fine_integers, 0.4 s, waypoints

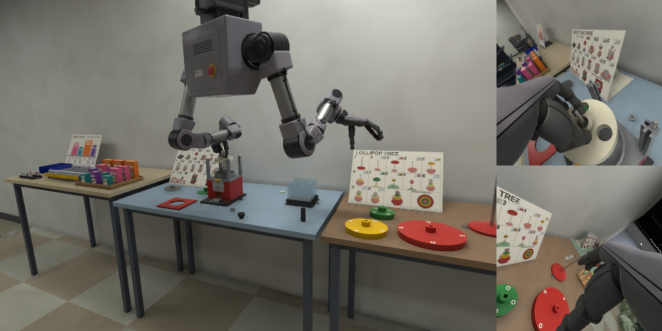R 480 -354 354, 5 -39 -92, 70 -64 30, 96, tips 15 -12 123, 26 105 124, 5 106 125, -16 106 122, -40 102 103. L 271 383 255, 22 3 -98, 11 -99 -1, 15, tips 16 -27 125, 22 -69 126, 5 -45 63, -12 -43 55, -28 -41 51. Base. Camera -741 -953 524, 66 73 -20, 74 -67 -4
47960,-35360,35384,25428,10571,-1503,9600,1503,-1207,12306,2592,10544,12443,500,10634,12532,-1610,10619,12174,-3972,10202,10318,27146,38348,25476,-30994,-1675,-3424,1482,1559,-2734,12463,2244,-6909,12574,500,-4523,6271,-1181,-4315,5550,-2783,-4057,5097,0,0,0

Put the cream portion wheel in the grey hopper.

47971,-35355,35381,25429,10572,-1498,9600,1499,-1201,12307,2591,10539,12445,500,10631,12533,-1610,10615,12175,-3972,10200,10320,27134,38332,20359,-30998,-1663,-3456,35,1978,-4875,11837,2046,-4829,11885,500,-4525,6263,-1161,-4324,5552,-2764,-4068,5099,-1,-21,0
